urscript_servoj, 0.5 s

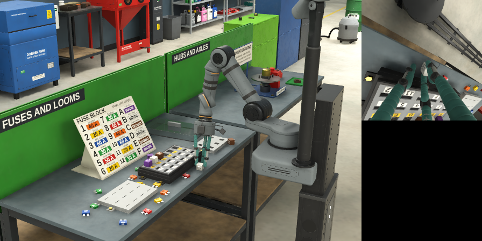R joints 19 -11 33 136 40 26 -128, 456 2 846, -5 29 -96, -93 33 15, 33. Torso joints 751. Base. Camera -466 2002 1875, 43 -83 -35, -89 -46 0
servoj([0.3276, -0.2006, 0.5725, 2.3773, 0.6949, 0.4614, -2.2366])
rq_move(190)
set_torso([0.751])
set_base([0.000, 0.000, 0.0000])

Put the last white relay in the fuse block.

servoj([0.3567, -0.0966, 0.5444, 2.1324, 0.3255, 0.9909, -1.6159])
rq_move(255)
set_base([0.000, 0.000, -0.0002])
